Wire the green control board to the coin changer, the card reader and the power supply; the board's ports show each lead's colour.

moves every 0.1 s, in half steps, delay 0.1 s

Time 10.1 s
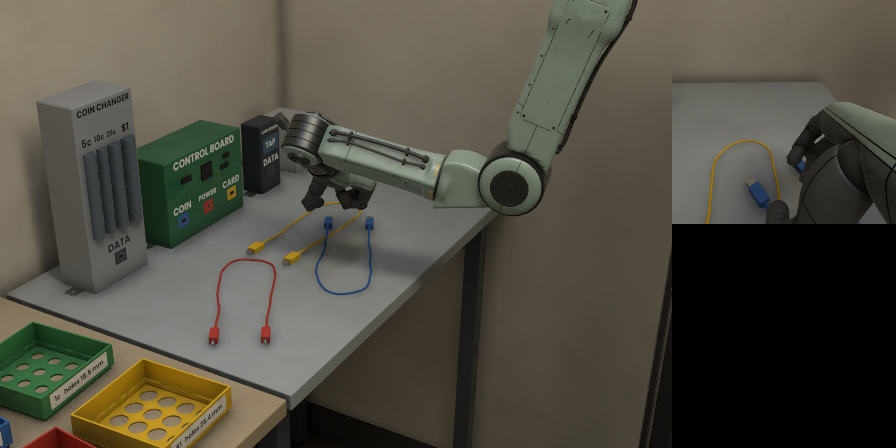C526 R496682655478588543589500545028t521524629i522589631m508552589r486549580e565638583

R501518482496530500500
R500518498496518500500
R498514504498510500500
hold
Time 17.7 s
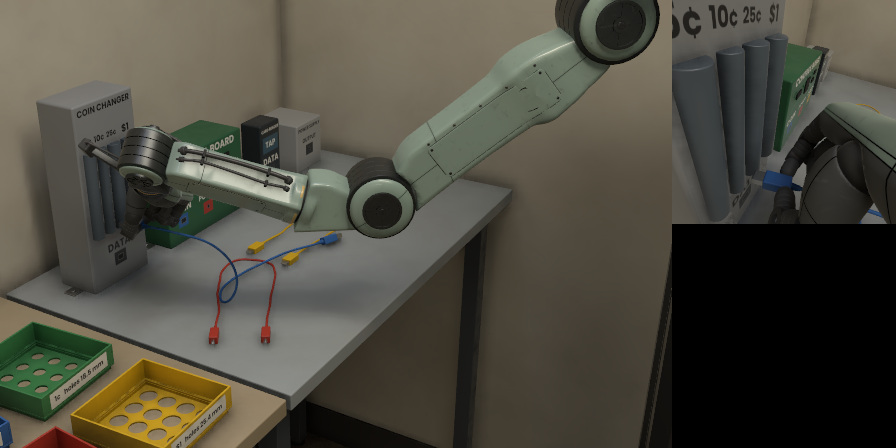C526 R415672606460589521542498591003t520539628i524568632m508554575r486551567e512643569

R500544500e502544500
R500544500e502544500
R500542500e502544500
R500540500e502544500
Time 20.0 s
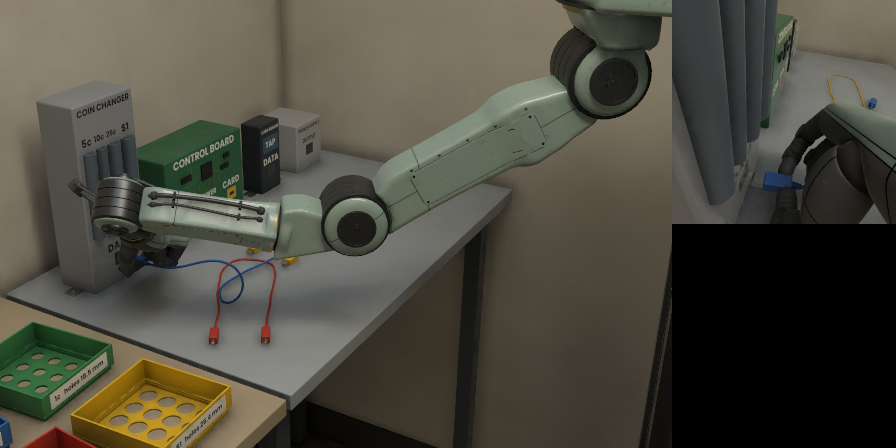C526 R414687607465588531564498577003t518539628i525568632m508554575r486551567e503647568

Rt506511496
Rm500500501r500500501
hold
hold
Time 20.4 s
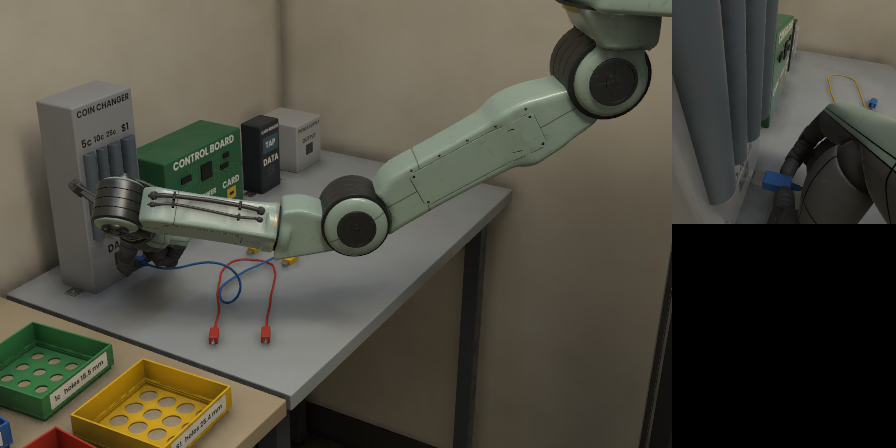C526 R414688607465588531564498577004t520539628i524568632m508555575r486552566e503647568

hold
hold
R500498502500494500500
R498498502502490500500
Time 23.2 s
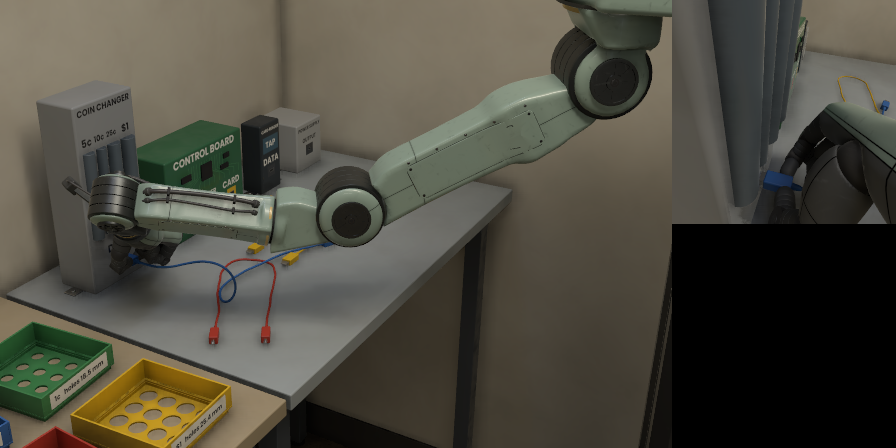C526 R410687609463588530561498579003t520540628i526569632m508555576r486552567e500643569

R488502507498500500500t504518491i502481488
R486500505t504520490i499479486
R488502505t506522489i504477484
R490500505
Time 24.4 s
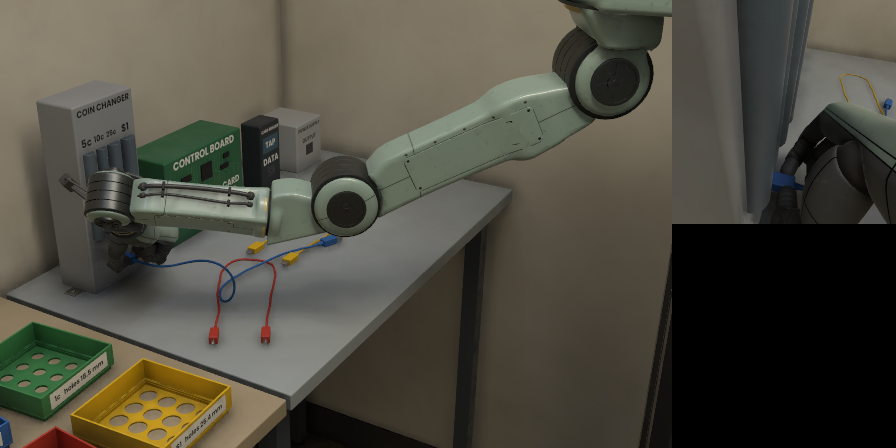C526 R408687610463588529561500579003t518541628i524570633m508555576r486552567e499640570

R482500507
hold
hold
R486500505
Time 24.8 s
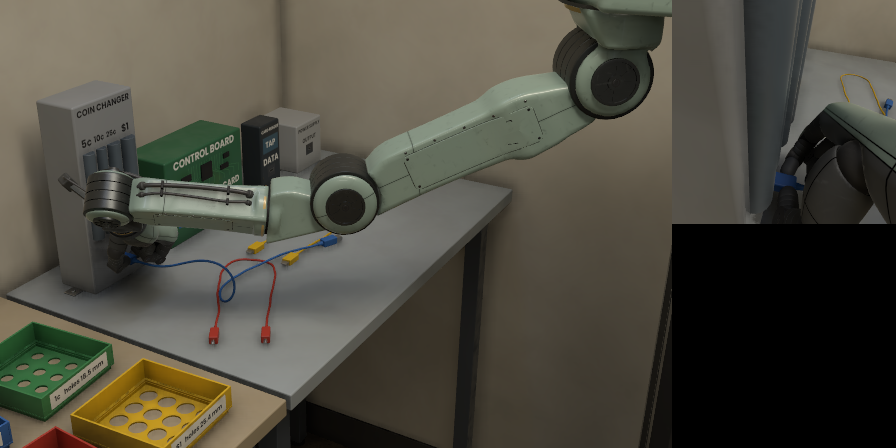C526 R408687610463588529561500579002t517541628i524570633m508555576r486552567e498639570

R488500505
R490500505
R492500502
hold
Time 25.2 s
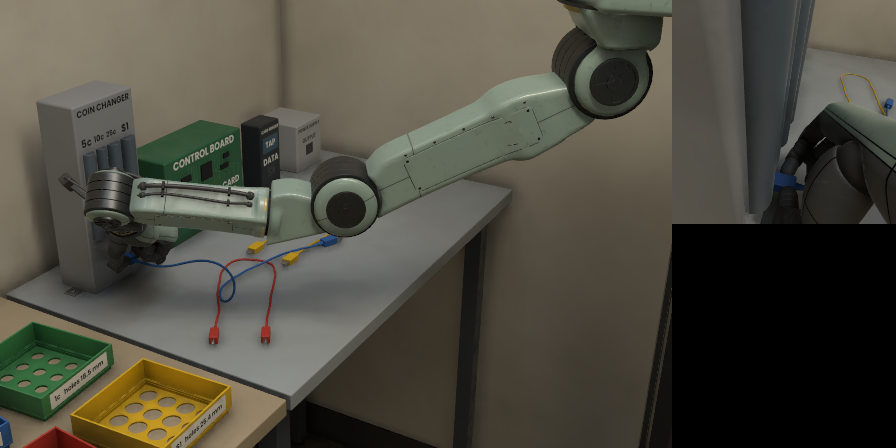C526 R408687610463588529561501579002t517541628i524570633m508555576r486552567e499641570

hold
R496500502t506517492i504480488
R498500500t503507497i502492496
R500500500t499500500i499500500
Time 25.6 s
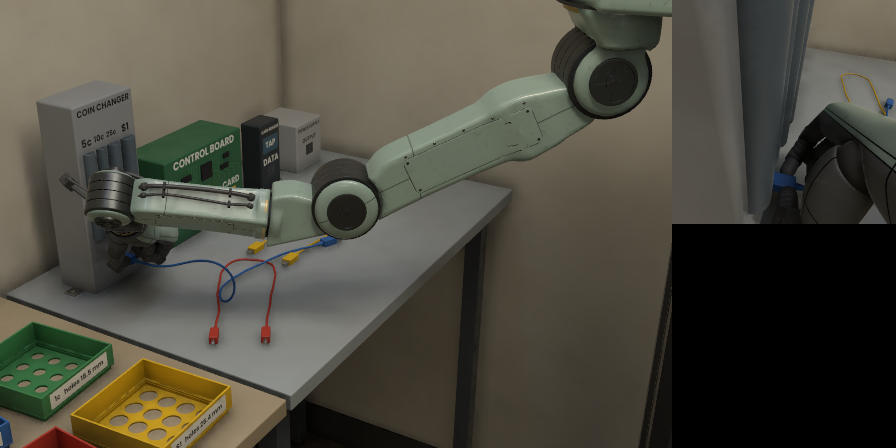C526 R408687610462588528561501579002t517541628i525570633m508555576r486552567e499641570

R498498500t499499500i499501500
R498498500i499501500
R500500500t500499500i500501500
Rt501497499i500502499
Rt502492501i499507498m500499503r500499503
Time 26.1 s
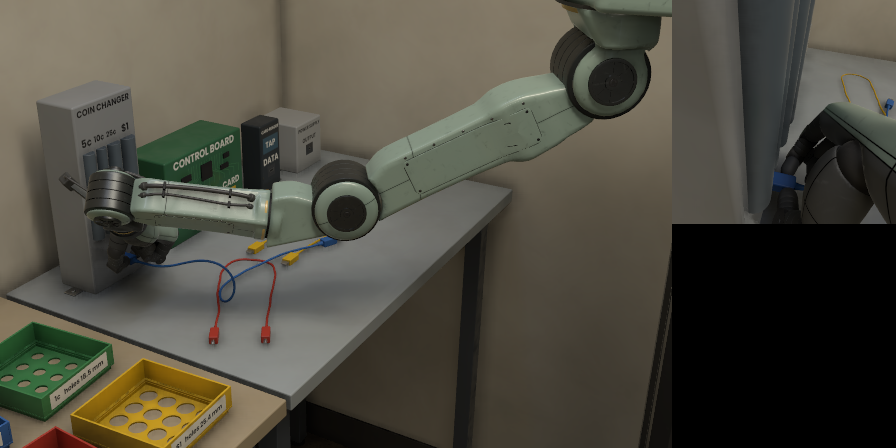C526 R408687610462588528561501579005t516539628i524572633m508555576r486552567e499642570

Rt504490502i499511497m500499507r500498506
Rt504490502i499510498r500499506
Rt503495500m500500507r500499506
R502498498t502499499i500501500m500500506r500499506
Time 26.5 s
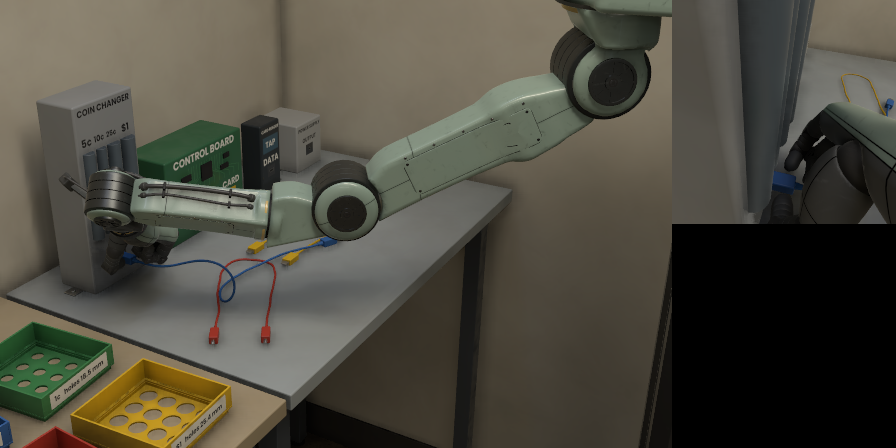C526 R408687610462588528561501579019t520530629i523582630m508553581r486551573e499642570

R512488493t501497499i500503500m500499506r500498505
R521476489t500494500i499506500m500499504r500498504
R527466484t500495500
R529462480m500500501
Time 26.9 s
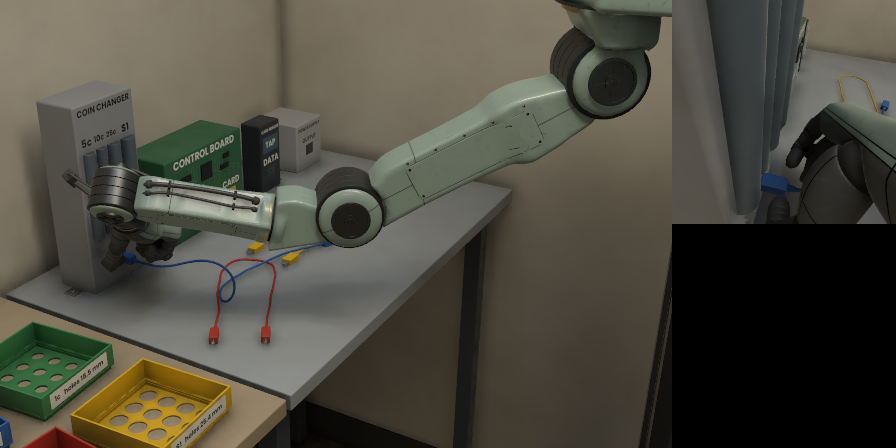C526 R410685608462588528561501579025t522526629i522586630m508553588r486549579e501645569

R521476487
hold
hold
hold
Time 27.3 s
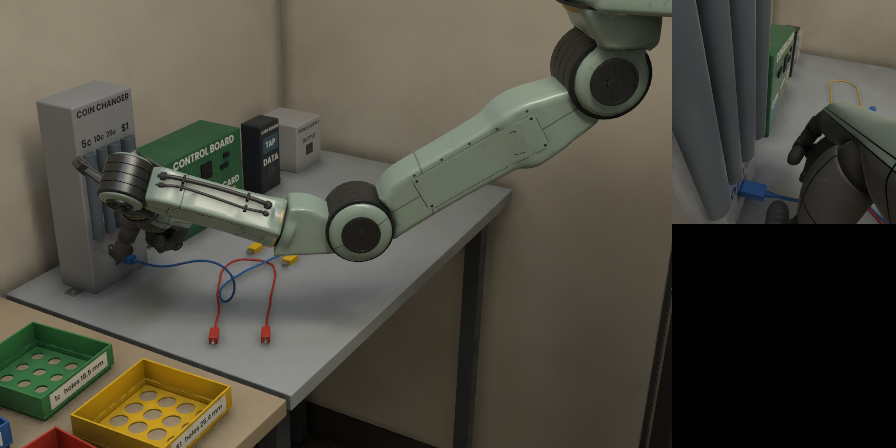C526 R415679606462588528561501579029t522523629i522590630m508553589r486548580e504649568

hold
R500494500e498492500
R500482500e498482500
R500472500e500470500
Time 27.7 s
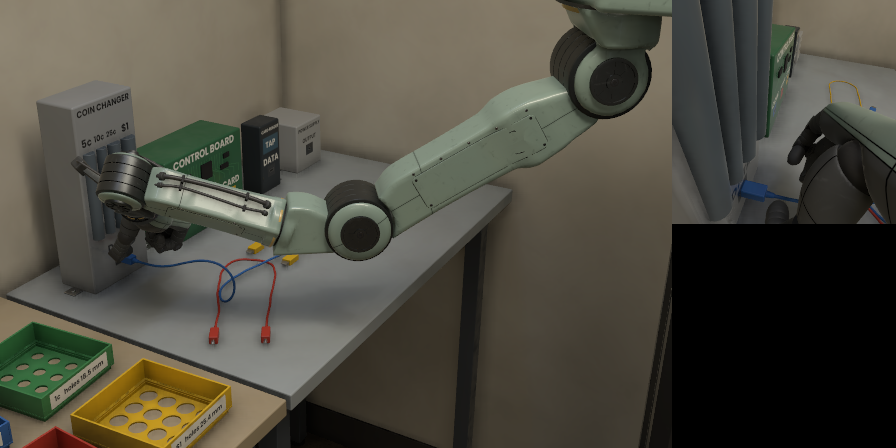C526 R414679606462588528561501579029t522523629i522590630m508553589r486548580e504649568

R500462500e500460500
R500452500e498456500
R502448500e498456500
R500450500e498456500
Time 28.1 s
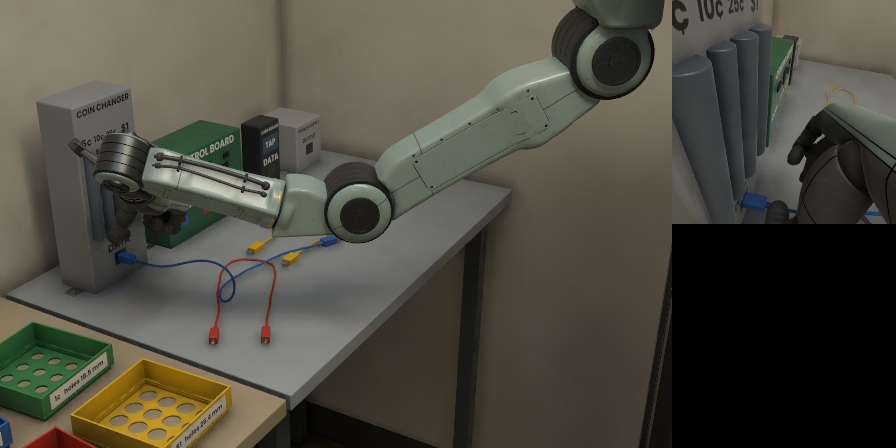C526 R414669606462588528561501579029t522523629i522590630m508553589r486548580e504638568

R500456500e498458500
R500462500e500460500
R500462500e500460500
R500460500e500460500
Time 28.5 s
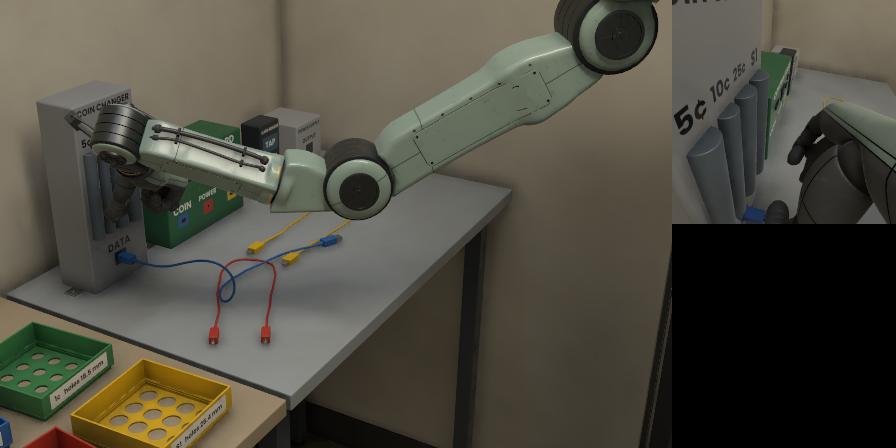C526 R414660606462588528561501579029t522523629i522590630m508553589r486548580e503631568

R500462500e500460500
R500462500e500460500
R500460500e500460500
R500460500e500460500
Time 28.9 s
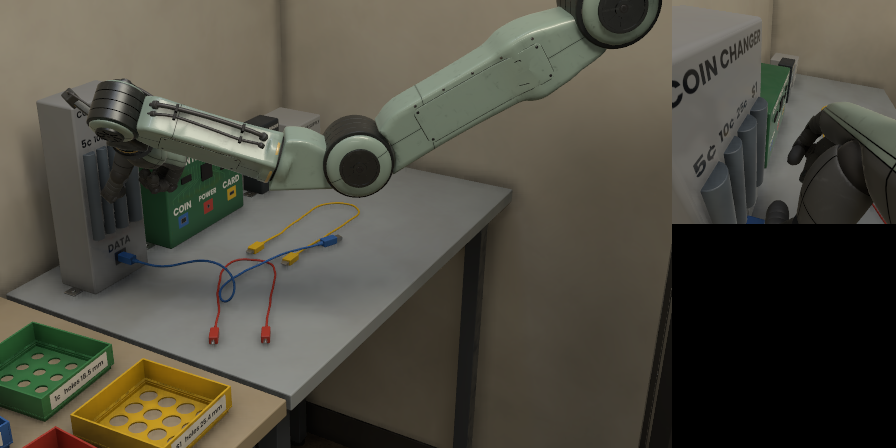C526 R414652606462588528561501579029t522523629i522590630m508553589r486548580e504622568

R500458500e500460500
R502460500e500460500
R500458500e500458500
R500460500e500458500
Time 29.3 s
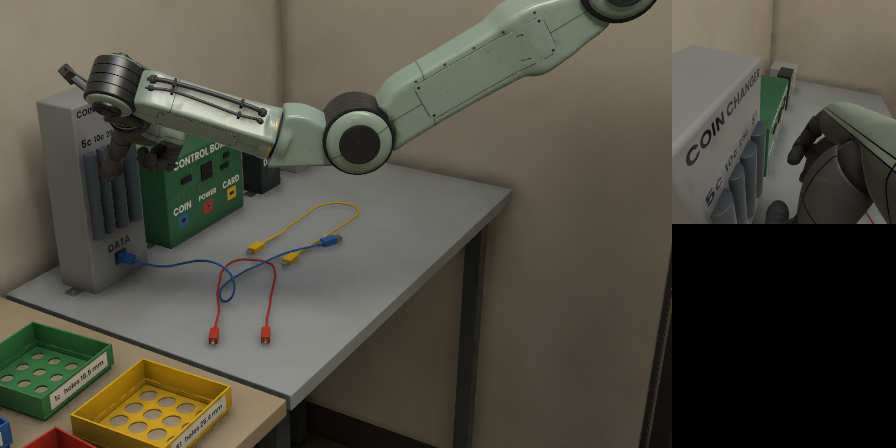C526 R414642606462588528561501579029t522523629i522590630m508553589r486548580e504613568

R500464500e500460500
R500474500e502464500
R500486502e502478500
hold
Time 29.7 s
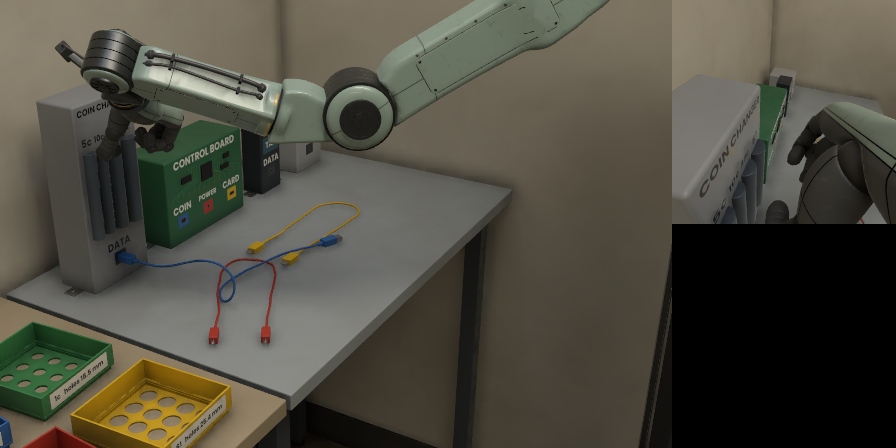C526 R414635606462588528561501579029t522523629i522590630m508553589r486548580e504605568

hold
hold
hold
hold
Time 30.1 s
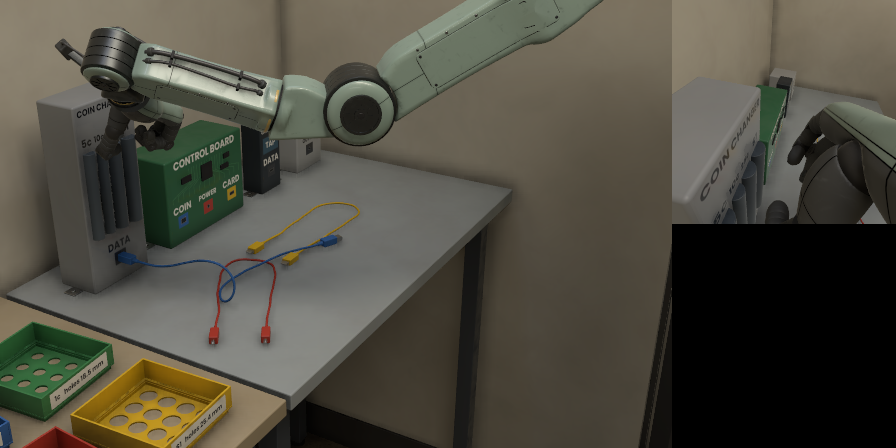C526 R414634606462588528561501579029t522523629i522590630m508553589r486548580e504604568

R509514512500492498500
R518532525498484496500
R530546536496480492500
R543552544493476488500
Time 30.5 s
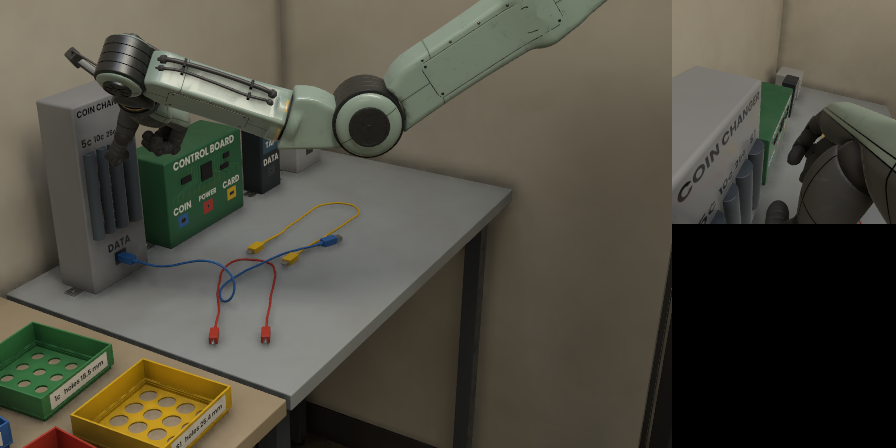C526 R418640610463590523553500585029t522523629i522590630m508553589r486548580e509612571

R559556547491476483500
R571556548489478479500
R577554546488478475500
R579552545490478471500
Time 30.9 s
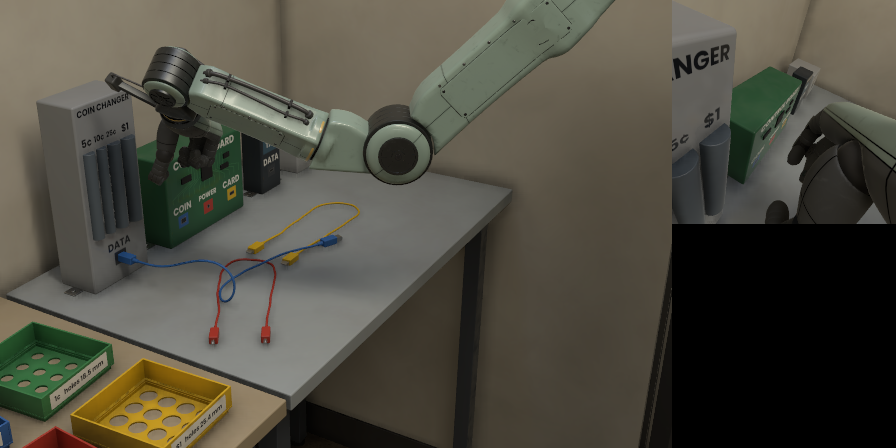C526 R431652619472596511539501592029t522523629i522590630m508553589r486548580e519622577

R579552545492480470500
R579554543492480470500
R577554544492480470500
R577552544494478470500
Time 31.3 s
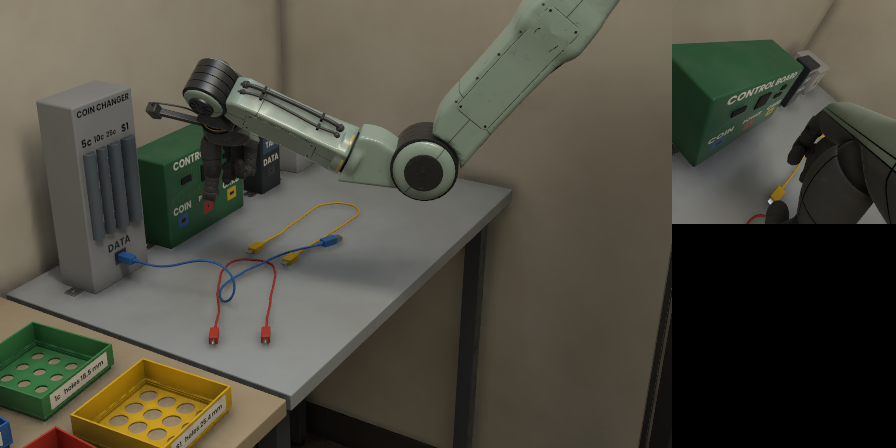C526 R449664628493600501523500597029t522523629i522590630m508553589r486548580e530631582

R579550543496480468500
R581548541498482466500
R582546537498484464500
R584544535498486464500
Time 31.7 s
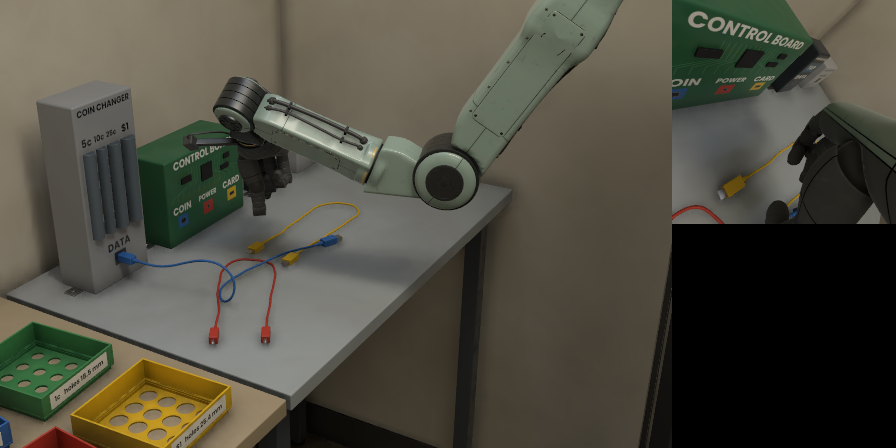C526 R468675637518598499508500600029t522523629i522590630m508553589r486548580e540637586

R576538530500490468500
R563534522500492472500
R545528513501494480500
R529524508501498490500
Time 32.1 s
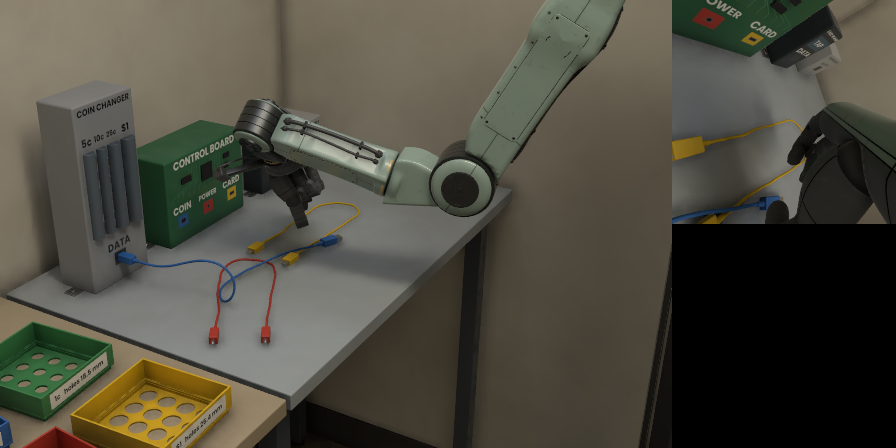C526 R485683643540592500500500600029t522523629i522590630m508553589r486548580e546640587

R514514503
hold
hold
hold
R510512499500502500500t500503500i500497500
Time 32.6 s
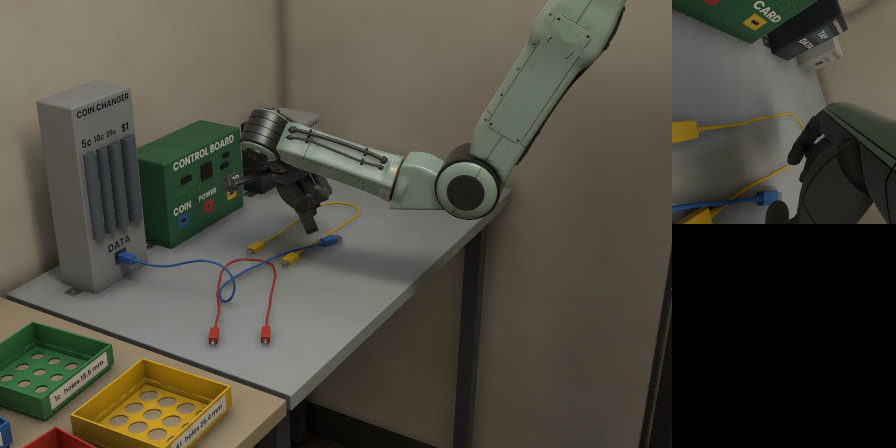C526 R488685644542591500500500600029t522523629i522590630m508553589r486548580e549641587

R522524499500506500500t500504500i500495500
R526532498500506500500
R524534501500506500500t500504500i500495500
R518534501t500504500i500495500
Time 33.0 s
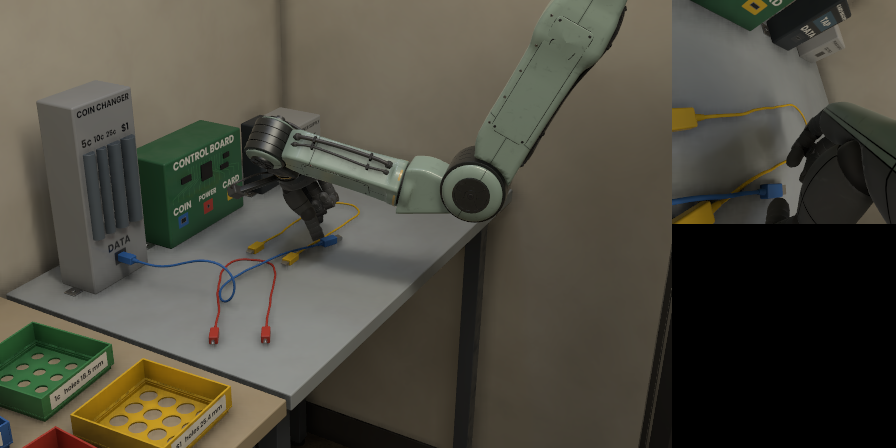C526 R491690643542591499503500600024t522526629i522585630m508553589r486548580e551643586

R510528499500502500500i500495500
R506520500500502500500t500503500i500495500
R504512500t500502500i500495500
R500506500t500502500i500495500
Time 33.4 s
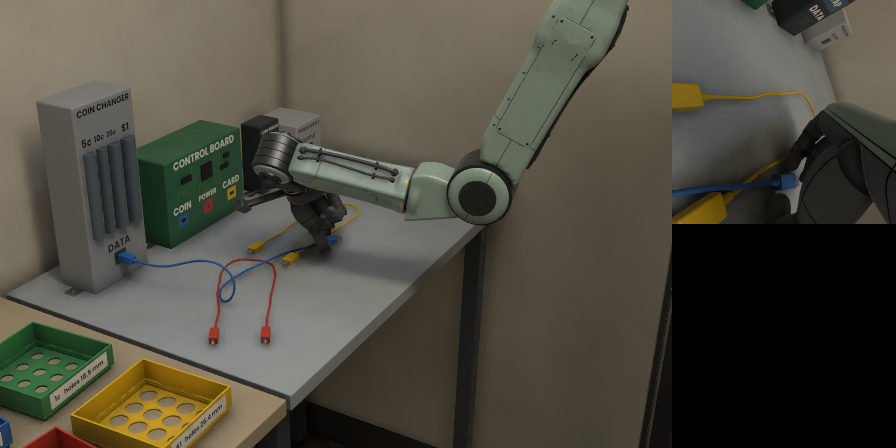C526 R494696643542591498505500600016t522531629i523579630m508553589r486548580e554644586

Rt500503500i500495500
R500502498t500504500i500495500
Rt500504500i500495500
Rt500499500i500498500
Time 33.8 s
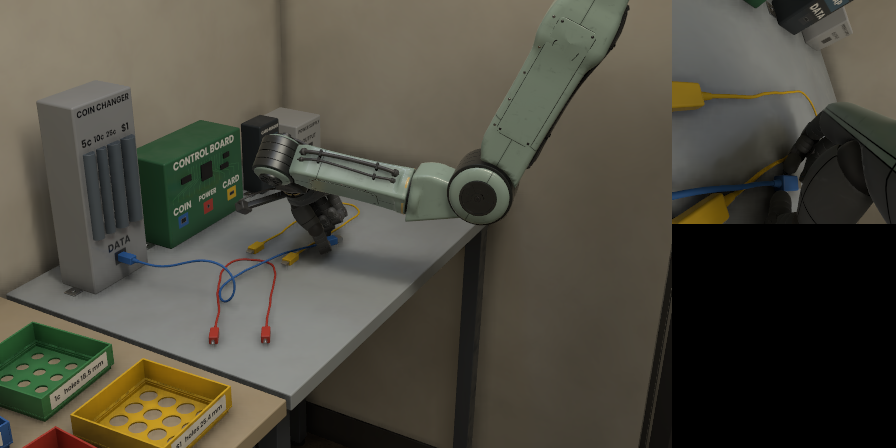C526 R494696643542591498506500600011t522533629i524575630m508553589r486548580e554644586

Rt501502498i501497498m500500499r500500499
Rt501507497i501494497m500500496r500500496
Rt501512495i502489495
Rt501508497i501493497m500500496r500500496
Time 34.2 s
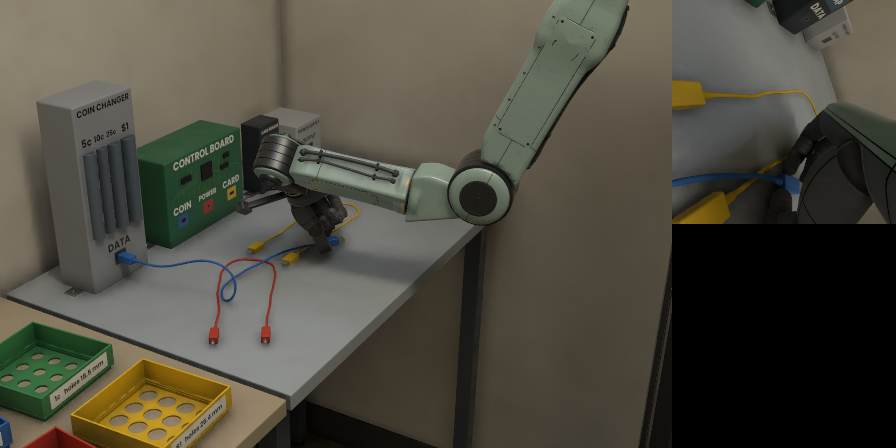C526 R494697643542591498505500600007t523536628i524572629m508553588r486548579e554644586

Rt500504500i501496499m500500496r500500497
Rt500502500m500500496r500500497
Rm500500496r500501497
R500498500t500505499i501494498m500500496r500501497
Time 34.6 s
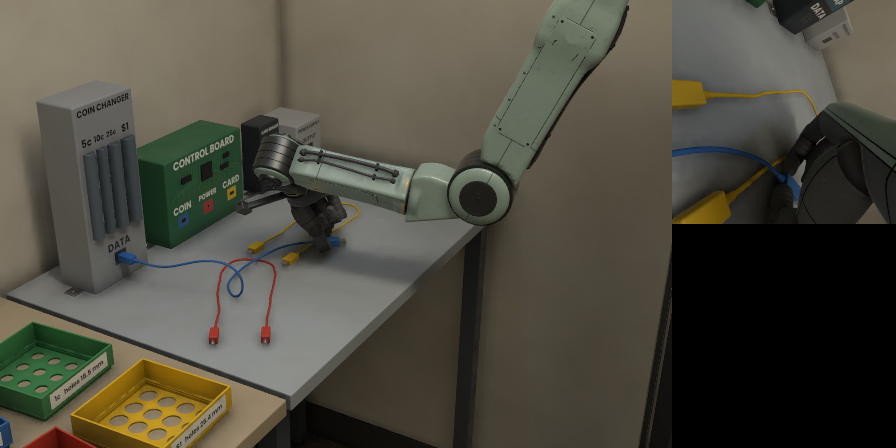C526 R494697643542591498505500600004t523539627i525570629m508553582r486548573e554644586

R498488502498494500500t500504499i500495499r500501497
R496478502500486500500m500500497r500501497
R492478502500474500500m500501497r500501497
R486482505500462500500
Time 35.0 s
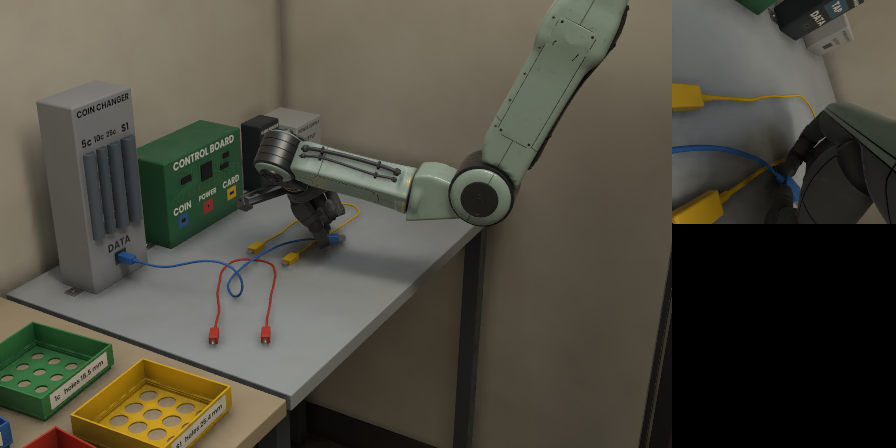C526 R494693644542591501498500600003t523539628i524570630m508553578r486550570e556645585

R482486507500452502500t500505499i501494498r500501498
R480492507500448502500t500506498i501493497r500502499
R478494507500448500500t500507497i501492496
R476496507500448500500t501508497i502491495
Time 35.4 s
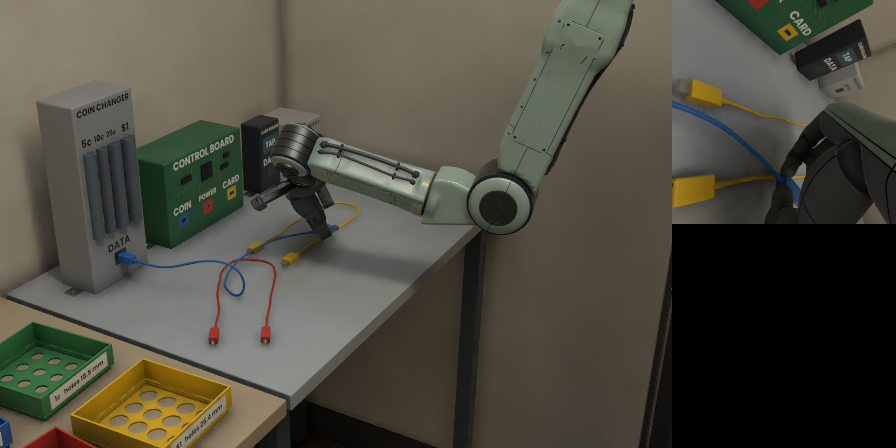C526 R490691646540591514467500594004t523539628i524570631m508554576r486551568e562647583

R476498507500446502500t501510496i502490494
R474498506500446502500t501511496i502489494
R474500506498446502500
R476502505498446502500t501512495i503488493
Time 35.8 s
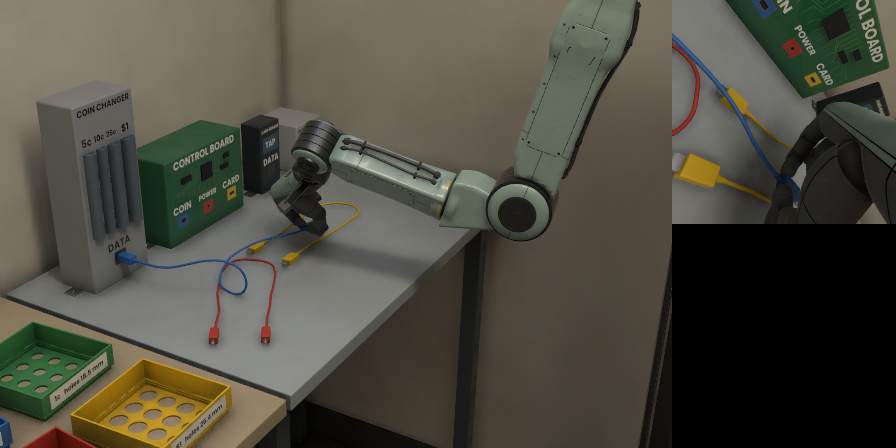C526 R484690648531591528432501573003t523539628i524570631m508554576r486552567e569649582

R476502507500446502500
R474502508500448502500
R474504506500448500500
R476504505500450500500
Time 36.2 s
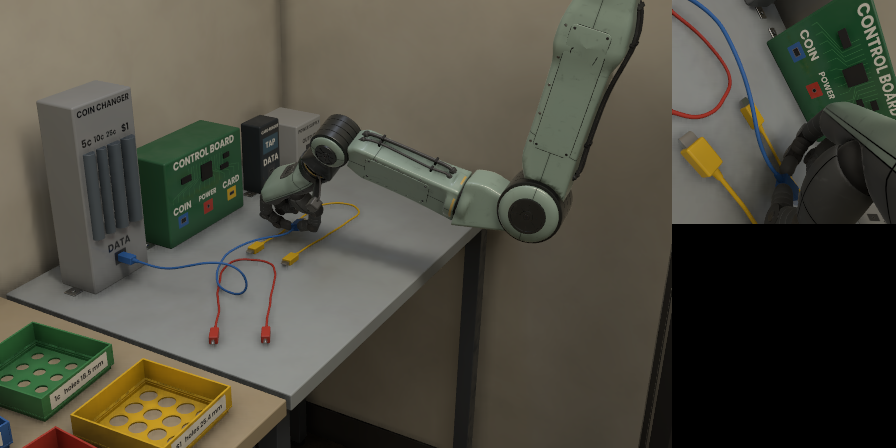C526 R478690650517591538408501540003t523540628i526570631m508554576r486552567e573649582

R476504507498452502500
R476506507498452502500
R478506507500454500500
R478506507500454500500
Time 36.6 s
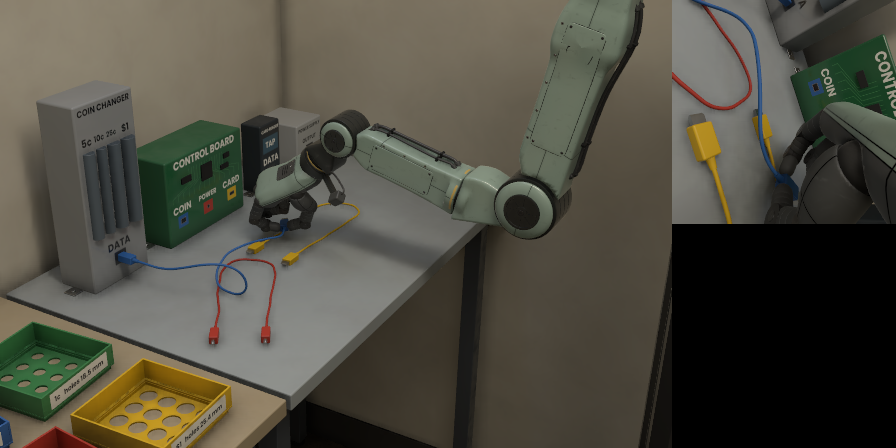C526 R471692651500591542400501499003t523540628i526570631m508554576r486552567e572649586

R477506509500452500500
R477510509500452500500
R479510511500456500500
R481512513500464500500
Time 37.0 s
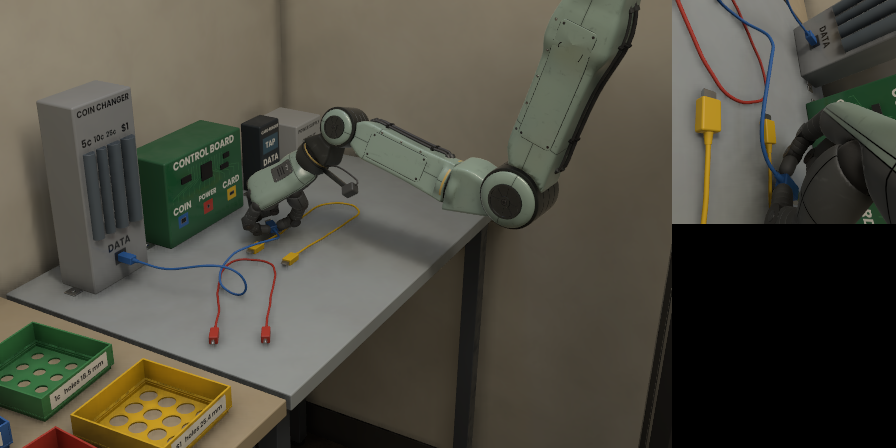C526 R465693653486591540407501465003t523540628i526570631m508554576r486552567e566646593

R481512517498476500500
R483512521498490500500
R491508515t501510496i500489495
Rt501508497i500491496
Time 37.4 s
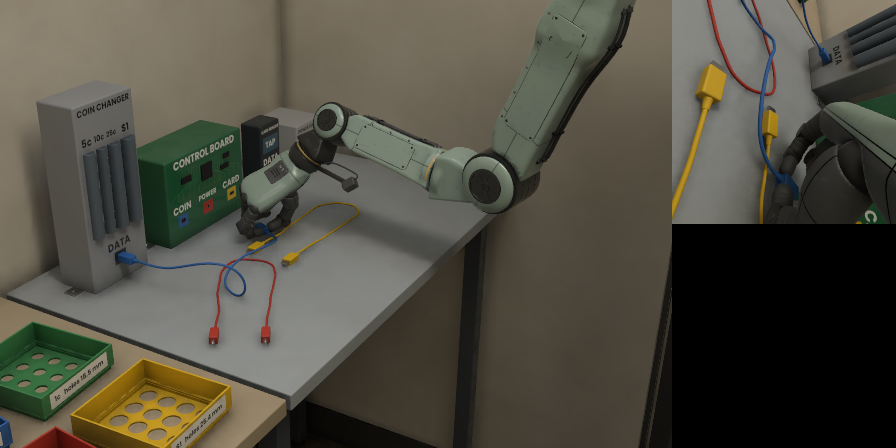C526 R462696656480591537413501451003t523540628i526570631m508554576r486552567e562644598

Rt501505498i499494497m500501499
hold
hold
hold
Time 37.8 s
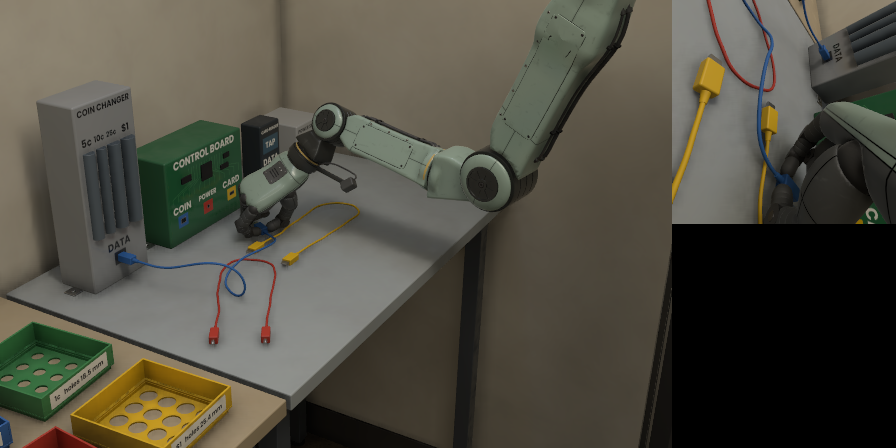C526 R461696657480591537413501451004t523539628i524570631m508554575r486552567e562644598

hold
R500502500t500503499i500497499
Rt499500500i500499500
Rt500499500i500501500
hold
